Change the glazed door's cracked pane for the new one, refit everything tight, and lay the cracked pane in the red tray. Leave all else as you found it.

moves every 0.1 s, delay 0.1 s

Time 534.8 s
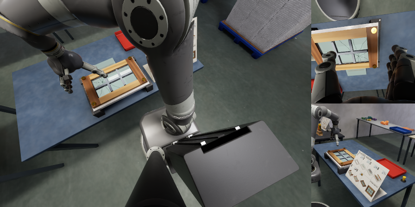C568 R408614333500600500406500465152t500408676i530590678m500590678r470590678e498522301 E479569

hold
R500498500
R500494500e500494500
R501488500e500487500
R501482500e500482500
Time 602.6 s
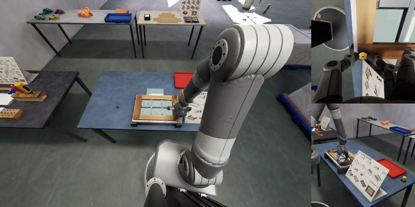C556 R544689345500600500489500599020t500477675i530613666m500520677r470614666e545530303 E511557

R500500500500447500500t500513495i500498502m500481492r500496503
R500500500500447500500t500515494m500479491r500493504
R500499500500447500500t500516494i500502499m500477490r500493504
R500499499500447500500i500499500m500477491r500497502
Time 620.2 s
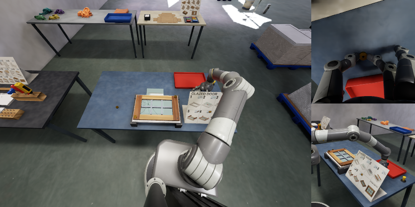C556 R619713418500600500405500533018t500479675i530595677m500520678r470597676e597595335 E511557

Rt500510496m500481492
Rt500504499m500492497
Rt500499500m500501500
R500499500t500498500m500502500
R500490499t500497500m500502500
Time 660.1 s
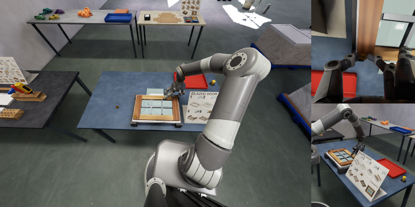C556 R546689398500600500400500490021t500477676i530608670m500522678r470596675e576557327 E511557

R500500500500547499500t500496500r500501500
R500500500500551499500m500501499
R500500500500552500500
R500500499500553500500i500502499r500503499
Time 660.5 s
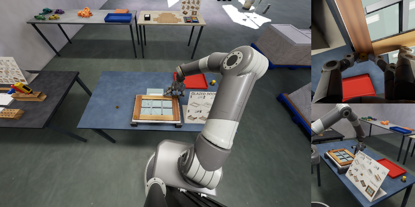C556 R546689399501600500417501556027t500474676i530608670m500524677r470598675e569554328 E511557

R500500499500553500500t500499500i500508494m500501501r500515492e487495500
R500500500500553500500i500507495m500501501r500516490
R500500500500553500500t500499500i500510492r500513491
R499500500501553500500i500509493m500501500
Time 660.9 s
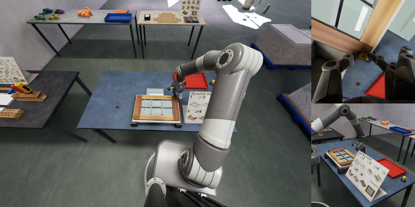C556 R546689398500600499487501599029t500473676i530612667m500525678r470612668e562552328 E511557

R499499500501553500500t500499500i500509492r500507495
R500499499500553500500i500509493r500508494
R501500500500553500500i500508493r500508494
R500500500500553500500t500501500r500510491
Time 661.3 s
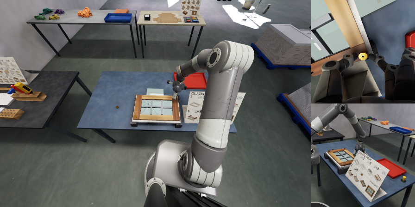C556 R546689398500600500565500576030t500472676i530619662m500526678r470616665e553550329 E511557

R499500500500553500500t500505500m500496500e484498500
R500500500500552499500
R501500500500538499500t500505500m500496500
R500500500501516500500t500499500m500496500
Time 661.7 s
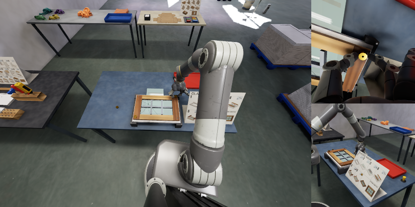C556 R546689398500600499600500507024t500475676i530623658m500523678r470620661e546550329 E511557

Rt500499500m500496500
Rm500496500
Rt500504499i500501499m500496499
R499500500499485500500t500511496i500498502m500488495r500501499
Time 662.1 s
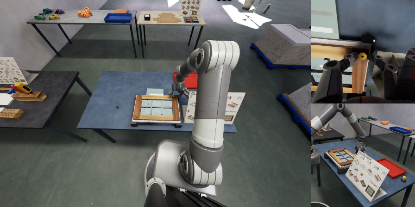C556 R546689398500600500600500500022t500474676i530623658m500520678r470620661e546549329 E511557

R499500500499463500500t500517494i500494505m500479491r500498502
R500500500500450500500t500516494i500491507m500477489r500494505
R500499500500447500500i500491507m500477490r500493505
R500499500500447500500i500492506r500493505
